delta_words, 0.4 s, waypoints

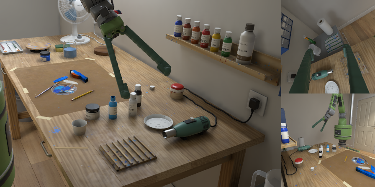R 35 368 875, 55 67 -50, -84 43 -35, 121. Camera 641, 2 42 91, 100 -5 0

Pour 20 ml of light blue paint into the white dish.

R left 26 down 28 away 33 tipaway 14 cw 9 tipright 5 close 8
